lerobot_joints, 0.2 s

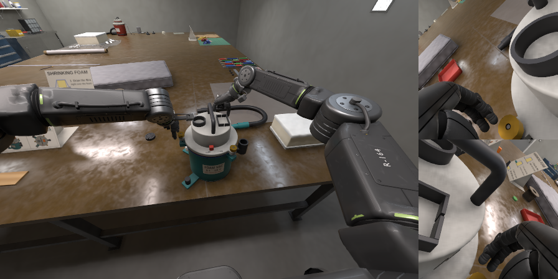R joints 98 31 -97 59 119 -60 -38, 662 -141 213, 1 -1 -100, 50 87 0, 32, tips 6 14 104, 20 59 106, 6 59 105, -8 34 55, -18 33 50. L joints 113 27 -112 103 69 -66 82, 567 59 211, 0 0 -100, -100 0 0, 26, tips 11 -21 104, 20 -59 105, 5 -60 105, -8 -34 55, -18 -33 50. Torso joints 753. Base. Head -8 43. Camera 139 -12 568, 72 -10 -69, -14 -99 0
{"right_j1.pos": 97.8, "right_j2.pos": 30.5, "right_j3.pos": -97.3, "right_j4.pos": 59.0, "right_j5.pos": 118.6, "right_j6.pos": -59.6, "right_j7.pos": -38.2, "right_grip.pos": 40, "right_thumb_x.pos": 6.2, "right_thumb_y.pos": 14.2, "right_thumb_z.pos": 104.4, "right_index_x.pos": 19.9, "right_index_y.pos": 58.9, "right_index_z.pos": 105.5, "right_middle_x.pos": 5.5, "right_middle_y.pos": 59.1, "right_middle_z.pos": 105.2, "right_ring_x.pos": -8.1, "right_ring_y.pos": 33.7, "right_ring_z.pos": 55.1, "right_little_x.pos": -17.6, "right_little_y.pos": 32.7, "right_little_z.pos": 50.1, "left_j1.pos": 112.8, "left_j2.pos": 27.5, "left_j3.pos": -111.8, "left_j4.pos": 102.7, "left_j5.pos": 69.5, "left_j6.pos": -66.1, "left_j7.pos": 82.4, "left_grip.pos": 33, "left_thumb_x.pos": 10.7, "left_thumb_y.pos": -20.6, "left_thumb_z.pos": 104.1, "left_index_x.pos": 20.2, "left_index_y.pos": -59.3, "left_index_z.pos": 105.1, "left_middle_x.pos": 5.4, "left_middle_y.pos": -59.6, "left_middle_z.pos": 105.2, "left_ring_x.pos": -8.0, "left_ring_y.pos": -34.3, "left_ring_z.pos": 55.2, "left_little_x.pos": -17.8, "left_little_y.pos": -33.0, "left_little_z.pos": 49.8, "t1.pos": 752.8, "forward.pos": 0.0, "left.pos": 0.0, "turn_left.pos": 0.0, "pan.pos": -8.2, "tilt.pos": 43.0}

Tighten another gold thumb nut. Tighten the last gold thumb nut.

{"right_j1.pos": 99.3, "right_j2.pos": 33.9, "right_j3.pos": -99.1, "right_j4.pos": 66.8, "right_j5.pos": 117.8, "right_j6.pos": -57.2, "right_j7.pos": -34.0, "right_grip.pos": 33, "right_thumb_x.pos": 14.1, "right_thumb_y.pos": 20.3, "right_thumb_z.pos": 104.5, "right_index_x.pos": 20.0, "right_index_y.pos": 59.1, "right_index_z.pos": 105.5, "right_middle_x.pos": 5.0, "right_middle_y.pos": 59.3, "right_middle_z.pos": 105.2, "right_ring_x.pos": -8.1, "right_ring_y.pos": 33.8, "right_ring_z.pos": 55.7, "right_little_x.pos": -17.3, "right_little_y.pos": 32.7, "right_little_z.pos": 50.0, "left_j1.pos": 113.0, "left_j2.pos": 27.6, "left_j3.pos": -111.7, "left_j4.pos": 103.0, "left_j5.pos": 69.7, "left_j6.pos": -66.3, "left_j7.pos": 82.3, "left_grip.pos": 34, "left_thumb_x.pos": 12.2, "left_thumb_y.pos": -19.6, "left_thumb_z.pos": 104.6, "left_index_x.pos": 20.2, "left_index_y.pos": -59.1, "left_index_z.pos": 105.1, "left_middle_x.pos": 5.6, "left_middle_y.pos": -59.8, "left_middle_z.pos": 105.1, "left_ring_x.pos": -8.0, "left_ring_y.pos": -34.3, "left_ring_z.pos": 55.0, "left_little_x.pos": -17.4, "left_little_y.pos": -32.2, "left_little_z.pos": 49.9, "t1.pos": 752.0, "forward.pos": -0.1, "left.pos": -0.1, "turn_left.pos": 0.0, "pan.pos": -8.2, "tilt.pos": 43.0}
